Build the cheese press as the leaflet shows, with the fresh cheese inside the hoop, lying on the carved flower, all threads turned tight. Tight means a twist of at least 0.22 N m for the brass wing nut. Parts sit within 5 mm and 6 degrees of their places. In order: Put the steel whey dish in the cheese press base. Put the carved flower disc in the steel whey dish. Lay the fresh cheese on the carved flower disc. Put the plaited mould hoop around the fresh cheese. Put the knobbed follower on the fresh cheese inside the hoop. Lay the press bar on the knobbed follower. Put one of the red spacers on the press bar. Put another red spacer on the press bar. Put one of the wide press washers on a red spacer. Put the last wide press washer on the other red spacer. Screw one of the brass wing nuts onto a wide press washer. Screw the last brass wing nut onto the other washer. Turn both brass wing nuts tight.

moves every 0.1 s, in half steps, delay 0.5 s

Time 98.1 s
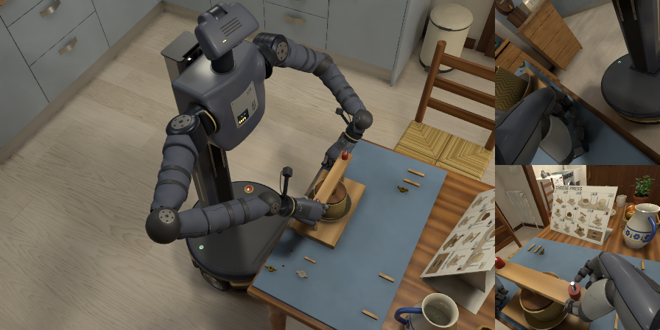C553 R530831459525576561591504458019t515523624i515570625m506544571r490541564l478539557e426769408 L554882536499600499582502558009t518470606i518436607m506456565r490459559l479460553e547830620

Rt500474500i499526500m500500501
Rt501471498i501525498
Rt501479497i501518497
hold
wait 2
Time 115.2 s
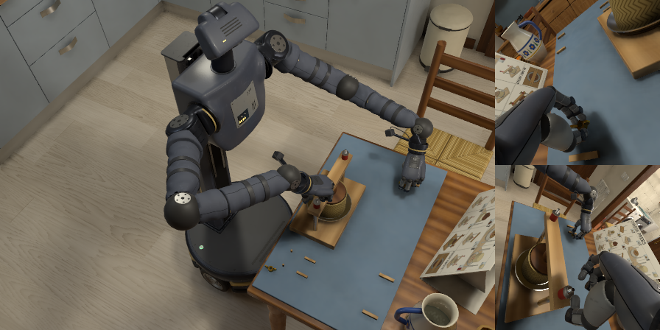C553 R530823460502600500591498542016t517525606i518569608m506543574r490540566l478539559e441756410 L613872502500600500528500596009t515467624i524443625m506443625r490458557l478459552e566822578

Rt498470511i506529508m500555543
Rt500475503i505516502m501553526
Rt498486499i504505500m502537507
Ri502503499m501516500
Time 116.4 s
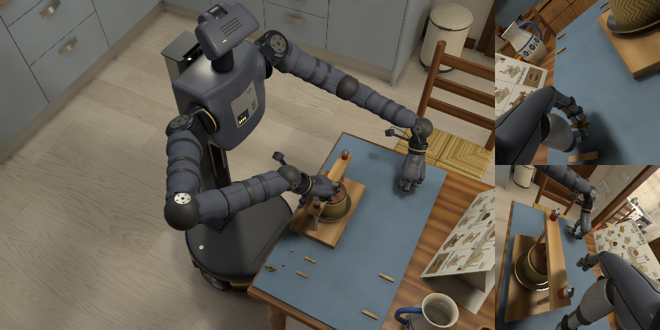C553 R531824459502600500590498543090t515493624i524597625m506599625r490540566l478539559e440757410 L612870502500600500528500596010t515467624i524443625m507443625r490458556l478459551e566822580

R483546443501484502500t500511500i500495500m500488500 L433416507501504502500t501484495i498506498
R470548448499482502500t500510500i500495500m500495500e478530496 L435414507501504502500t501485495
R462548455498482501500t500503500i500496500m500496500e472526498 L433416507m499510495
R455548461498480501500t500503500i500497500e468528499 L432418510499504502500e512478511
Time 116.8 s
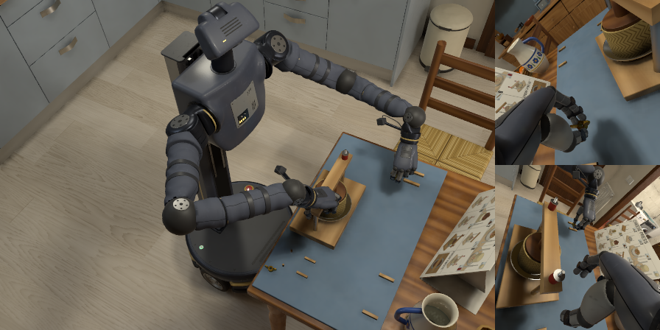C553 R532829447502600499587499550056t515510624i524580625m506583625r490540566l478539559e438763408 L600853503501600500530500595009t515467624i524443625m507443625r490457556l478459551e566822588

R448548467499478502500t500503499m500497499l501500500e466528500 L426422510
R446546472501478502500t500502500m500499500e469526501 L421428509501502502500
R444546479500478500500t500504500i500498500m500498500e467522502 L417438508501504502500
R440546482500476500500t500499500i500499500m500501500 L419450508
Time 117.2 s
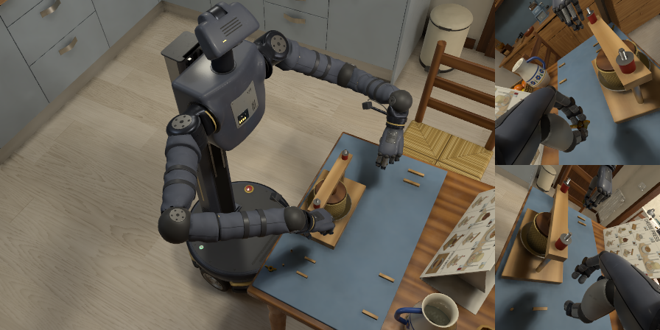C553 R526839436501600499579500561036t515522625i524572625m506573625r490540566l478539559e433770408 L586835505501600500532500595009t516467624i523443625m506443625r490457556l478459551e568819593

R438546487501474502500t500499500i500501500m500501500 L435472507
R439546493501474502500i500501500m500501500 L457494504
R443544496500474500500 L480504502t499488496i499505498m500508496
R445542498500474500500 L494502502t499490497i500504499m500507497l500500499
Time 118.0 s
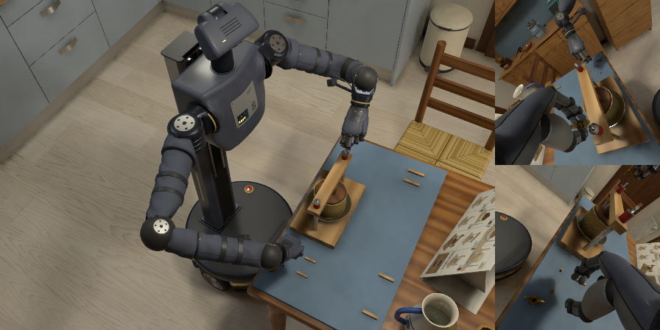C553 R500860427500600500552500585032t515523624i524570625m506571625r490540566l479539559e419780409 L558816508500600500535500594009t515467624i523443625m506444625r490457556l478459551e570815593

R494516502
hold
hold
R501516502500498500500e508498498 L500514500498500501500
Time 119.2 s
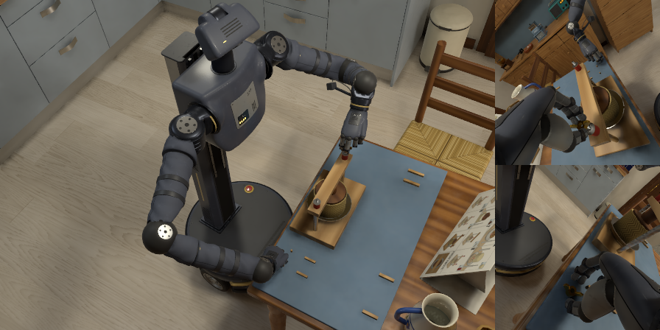C553 R491877428499600500537500593032t515523624i524570625m506571625r490540566l479539559e420785409 L558821508499600497535503594009t515467624i524443625m506443625r490457556l478459550e568818596

L500502500
hold
hold
Rt500505500i500495500m500496500 Lt500495499i499502499m500504498
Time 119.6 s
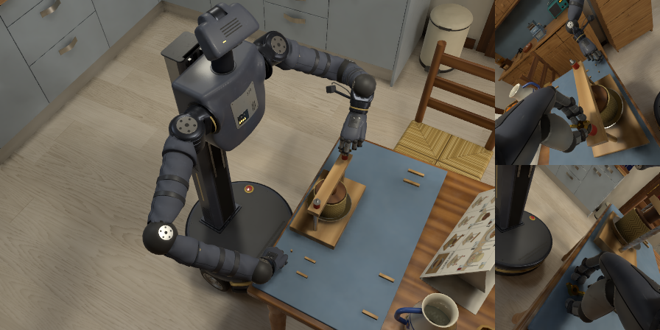C553 R491877428500600500537500593032t515523624i524570625m506571625r490540566l479539559e420786409 L558824508499600497535503594009t515467624i524443625m506443625r490457556l478459550e567819597

Lt500501500i500500501m500501500
Rt500505500i500495500m500496500 Lt500502500i500498500m500499500
Rt500504500i500495500m500496500 Lt500503500i500497500m500497500
Rt500504500i500495500m500496500 Lt500503500i500496500m500496500
Rt500504500i500494500m500496500 Lt500507500i500491500m500489500r500501502l500501501
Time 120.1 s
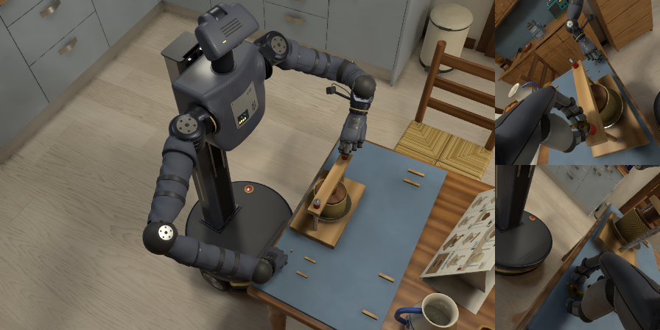C553 R491877428500600500537500593030t515524624i524569625m506570625r490540566l479539559e420786409 L558824508499600497535503593010t515468624i524443625m506443625r490457556l478459550e567819597

Rt500504500i500494500m500496500 Lt500512500i500485500m500484500r500500504l500501503
Rt500504500i500494500m500496500 Lt500509500r500501504l501502506
Rt500499500i500499499m500496500 Ll500500504
Rm500495500 Lr500503504l500500502
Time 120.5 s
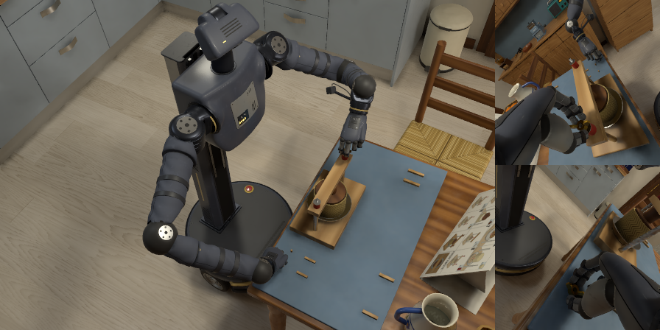C553 R491877428500600500537500593018t515530624i524562626m506564625r490540566l479539559e420786409 L558824508499600497535503594016t515471624i524440626m506440626r490457556l478459550e567819597

Rt500506499i499496499m500499500 Lr500502505l500500502
Rt501513497i499493499m500498499r500500498l500500498
Rt501515496i499492498m500497498r500500497
Rr500500497l501500497 Lr500500501l501500502
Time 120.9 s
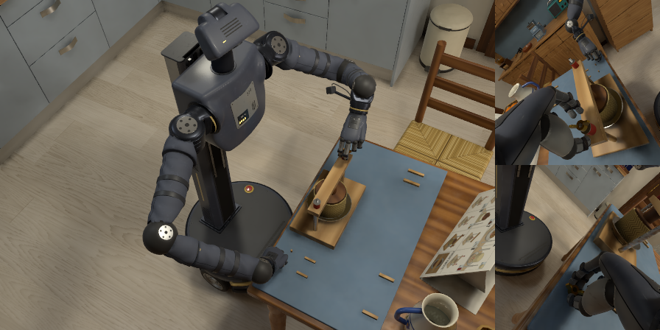C553 R491877428500600500537500593012t515532625i524558626m506560625r490540566l479539559e420786409 L558824508499600497535503594041t515481624i524426626m506425626r490458560l478460555e567819597

Rt502513496m500495497r500500497
Ri498493498r500500497l501501498
Rt503513496r500500497l500500498
hold
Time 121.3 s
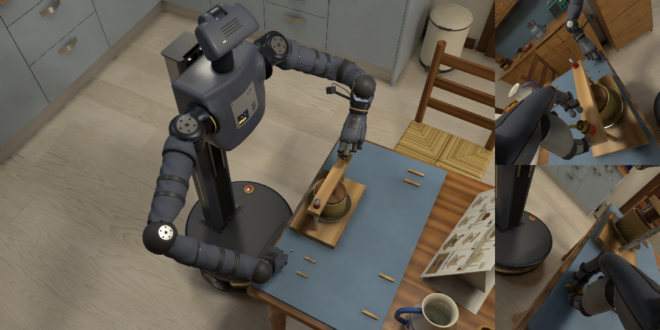C553 R491877428500600500537500593010t515533625i524557626m506559626r490540565l479539558e420786409 L558824508499600497535503594043t515482624i524425626m506424626r490460565l478460557e567819597

Ri498493497m499494498r500501497l500500498
R503486503500498500500
R511460507500494500500
R524436516500488500500i499492497r500501498l500501498
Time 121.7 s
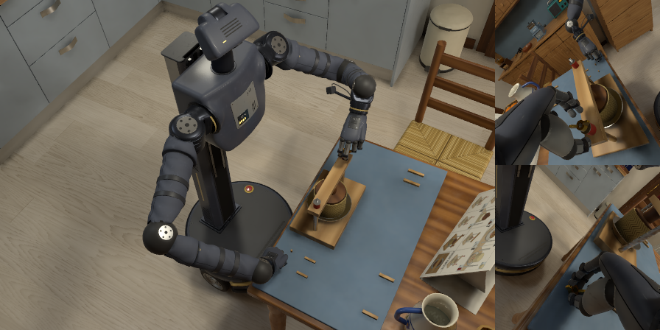C553 R491877428500600500537500593009t514534624i524556626m507560625r490540561l479540555e420786409 L558824508499600497535503594043t515482624i524425626m506424626r490460566l479460559e567819597

R541424532500478500500e536476493
R552418541501472502500t503514495i498492497e554474492
R554414542501472502500t503514496r499501499l500501499e557472494
R551412543500474500500i498491497e555472496
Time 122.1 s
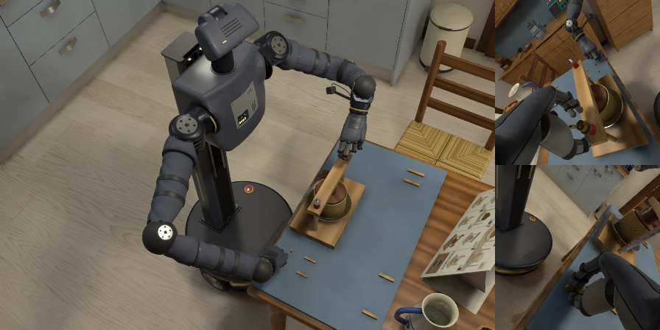C553 R492873428500600500535500594009t514534624i524557626m506559625r490541558l479540553e420784409 L558824508499600497535503594043t515482624i524425626m506424626r490460566l479460559e567819597

R546410543500474500500e552470499
R542408542500474500500e557470502
R543408539500476500500e560466505
R546410541501476502500e563464508
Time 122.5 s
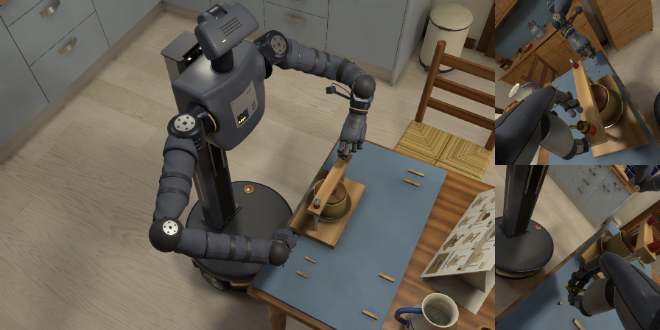C553 R502855436500600500517500599009t514534624i524557626m506559625r490542556l478541551e429779407 L558824508499600497535503594043t515482624i524425626m506424626r490460566l479460559e567819597

R547414544500478500500e567460513
R552420547500478500500
R559430549500480500500t504514495i497490496r500501500
R555454544500484500500t504515495m500494497
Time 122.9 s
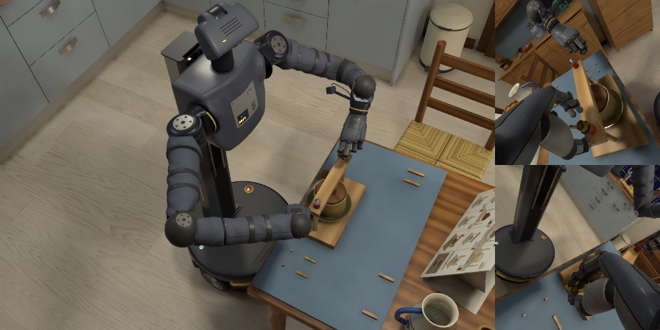C553 R512835445500600499497501600008t514534624i525556626m506559625r490542556l478542551e441771408 L558824508499600497535503594043t515482624i524425626m506424626r490460566l479460559e567819597

R541488534500490500500
R525506520502494499500
Re514496506
R500502500
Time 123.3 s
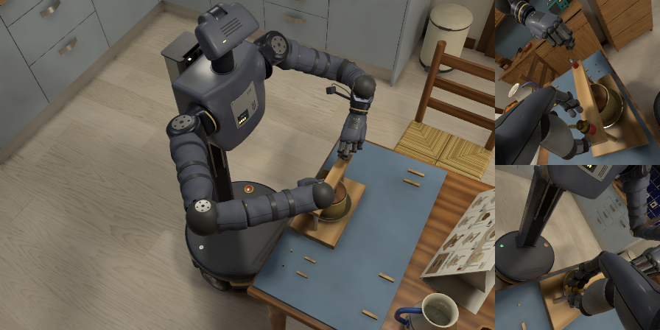C553 R524817456500600499480501598008t514534624i525556626m506559625r490543556l478542551e457764412 L558824508499600497535503594043t515482624i524425626m506424626r490460566l479460559e567819597

hold
hold
R501514498502500501500
R501526496505500503500
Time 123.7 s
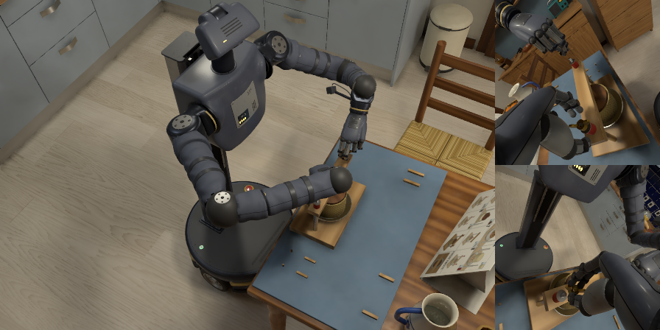C553 R530816461500600500475500597008t515534624i525556626m506559625r490543556l478542551e466763415 L558824508499600497535503594043t515482624i524425626m506424626r490460566l479460559e567819597

R499526496505500503500
R499518498
R500514500
R500512500t505515495i497489496m500495498
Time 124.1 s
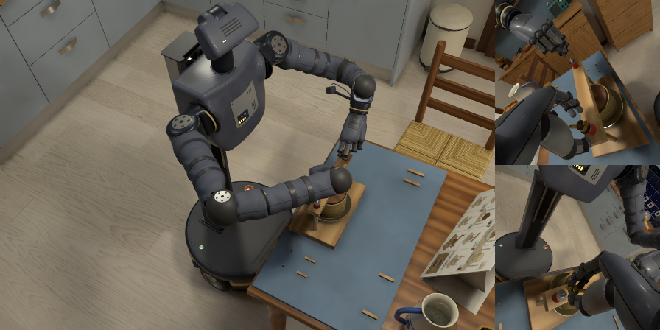C553 R530817461500600501475499597008t515534624i525556626m506559625r490543556l478542551e466764415 L558824508499600497535503594043t515482624i524425626m506424626r490460566l479460559e567819597

R500514500
R500514500
R500510500
hold
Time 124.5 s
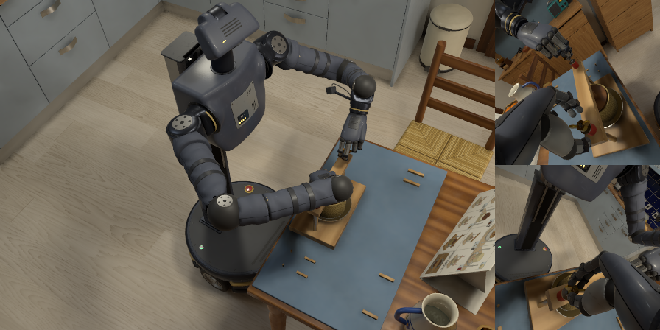C553 R530822460499600503475497597008t515534624i525556626m506559625r490543556l478542551e466767415 L558824508499600497535503594043t515482624i524425626m506424626r490460566l479460559e567819597

hold
Rt502508498i498494498m500498499
Rt500501500i500501500m500500501
Rt500499500i500502500m500502500
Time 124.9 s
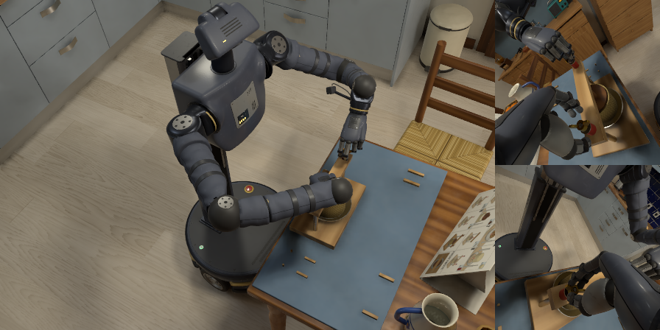C553 R530824460499600503475497597008t516534624i525556626m506558625r490543556l478542551e466768414 L558824508499600497535503594043t515482624i524425626m506424626r490460566l479460559e567819597

Rt500498500i500503500m500503500
Rt500497500i500503500m500504500
Rt500492500i500510500m500508500r500499502l500499501
Rt500486500i500516500m500514500r500500504l501497503
Rt500489500m500511500r500499504l501498505
Ri499507499r500497504
Rr500498504l500500502
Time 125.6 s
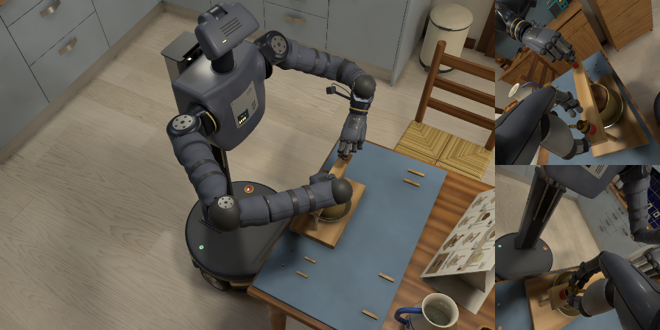C553 R530825460499600503475497597014t515531625i525559626m506561625r490543556l478542551e466768414 L558824508499600497535503594043t515482624i524425626m506424626r490460566l479460559e567819597

Rr500499505l500501503
Rr500501503
R498498501r500500502l500500502
R497496505498500499500r500500501 L499498496502500499500
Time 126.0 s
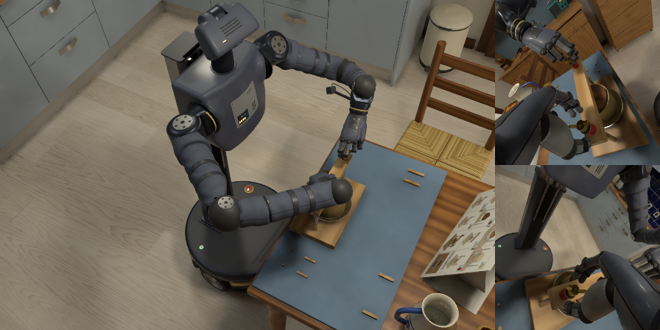C553 R530825460499600503475497597041t515518625i524575626m506575625r490541561l479539555e466768414 L558824508499600497535503594043t515482624i524425626m506424626r490460566l479460559e567819597

R494494508l500500501 L500496492504500499500
R490494507498500499500l501500501 L503494491
R485496505497500497500 L509494487502502499500
R477496507e479486494 L513496480
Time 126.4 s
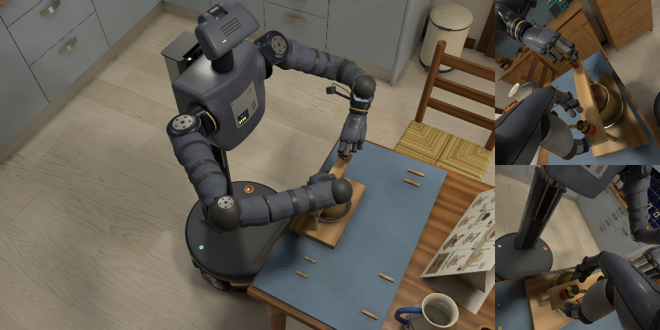C553 R530825460499600503475497597043t515518625i524575625m506575625r490541565l478540558e466768414 L558824508499600497535503594043t515482624i524425626m506424626r490460566l479460559e567819597

R474498516498502501500e479488494 L512498469502496499500
R475500528498506501500e484496494 L505500461502490499500
R488500535500508500500e493496498 L492500461499486498500
R503498539502510499500t501503499 L474500468499486498500
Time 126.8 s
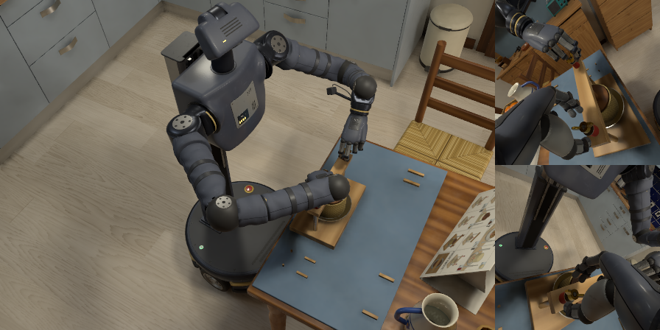C553 R528824462500600501475499597043t515518625i524575625m506575625r490540566l479539559e464767414 L559823506499600499536501593043t515482624i524425626m506424626r490460566l479460559e568818593

R518498539502510499500t501505499 L461498487500486500500t501497500
R531500528500508500500t500506499 L458498506498486501500t502495500
R539500513500508500500t499506499 L465500523498486501500
R543500498500508500500 L480502539500486500500t505497500
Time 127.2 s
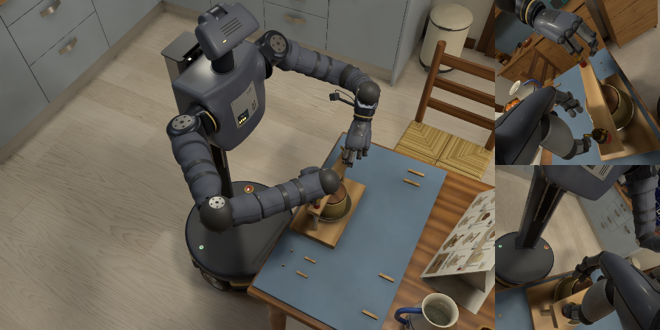C553 R523823467500600499479501598045t514515625i524575625m506575625r490540566l479539559e461765413 L560823498500600500530500595045t514485625i524425626m506424626r490460566l479460559e569818586

R536500481500508500500t496502500 L501502546500486500500t505500500
R525500465500508500500t495500500e502498501 L523502541500486500500t504503500
R508502458500508500500t495497501 L538502528500486500500
R492502459499508498500t496495501 L547500509500486500500t499505501
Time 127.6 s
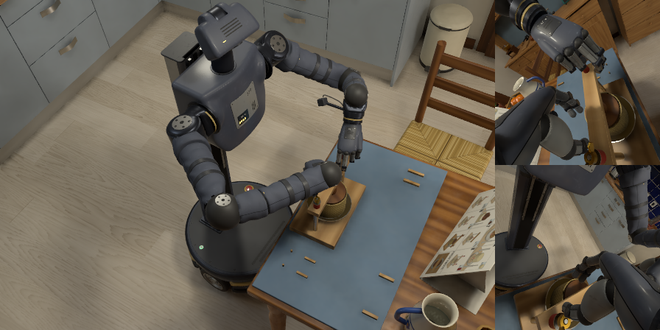C553 R529823472500600500486500599041t518519624i524575625m506575625r490540566l479539559e467765415 L552823498500600500520500598040t512479624i524425626m506424626r490460566l479460559e568819586

R476502468500510500500t498494501 L546500486502486499500t497505501
R465502481500510500500t500493501 L536500468502486499500t496504500
R462502499500508500500t502494501 L519500459500486500500t495502500
R465500515500508500500t504495500e468492491 L499500456500486500500
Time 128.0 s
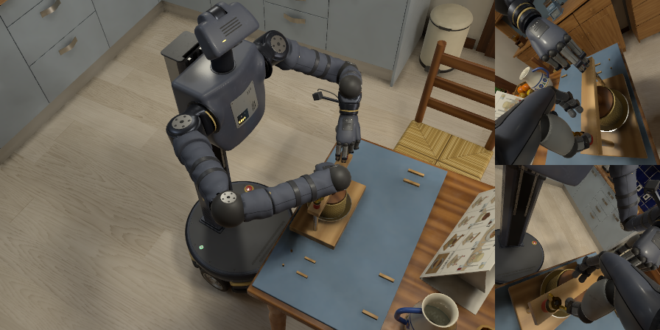C553 R535823467500600500492500600036t514524623i524575625m506575625r490540566l479539559e468765415 L555823506500600500509500600039t519478624i524425626m506424626r490460566l479460559e567819595

R475500528500508500500t505498500e480488496 L479500465500486500500t496497500
R489500539500508500500t506500500 L464500477498486499500t498494499
R504500541500508500500t505503500 L459500496498486499500t500493499
R521498535502510499500t504505500 L459500516500486500500t505493500
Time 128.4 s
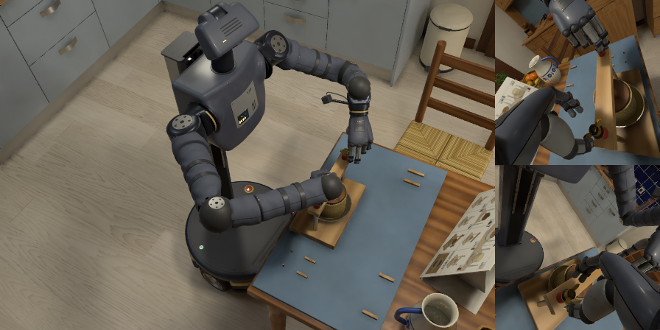C553 R528824462500600500499500600043t510518624i524575625m506575625r490540566l479539559e459766412 L563823501500600500498500600047t517486625i524425626m506424626r490460566l479460559e568818591

R534498523502510499500t502507500 L469500534500486500500t506495500
R540500509500508500500t500508500 L487502546500486500500t508499501
R540500494500508500500t498508499 L510502547500486500500t506503501
R537500478500508500500t496506499e512498505 L532502538501486502500t504505501
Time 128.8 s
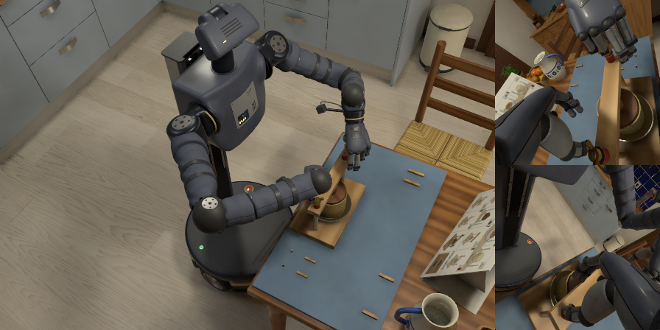C553 R526824470500600499505501600048t515512625i524575625m506575625r490540566l479539559e458764412 L558824496500600500487500599045t509484624i524425626m506424626r490460566l479460559e568820585

R525500463499508498500t494503499 L546502520501486502500t501506500
R508502456499508498500t493499500 L549502496500486500500t498505500
R489502457500508500500t494496500 L541500477502486499500t496504500
R473502466500508500500t496494501 L526500463502488499500t495502500
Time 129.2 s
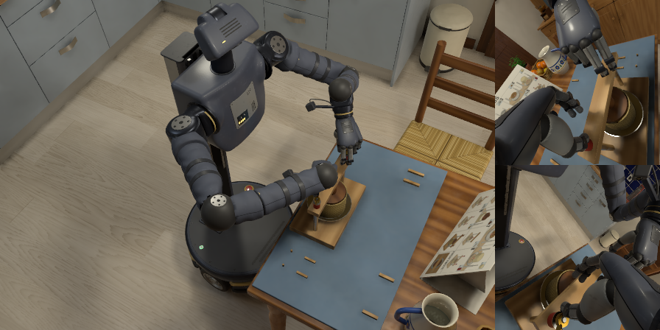C553 R532824472500600500512500599043t521517625i524575625m506575625r490540566l479539559e463764414 L554823503501600500478500598036t516476624i524425626m506424626r490460566l479460559e567821589

R464502484500508500500t498493501 L508500456499488498500t495499500
R461502501500510500500t501493501e459492489 L487498458498486499500t496496500
R465502517500510500500t502494501e471490494 L471500471500486500500t498494500
R476500530500508500500t504496501e485490498 L459500487500486500500t501493500
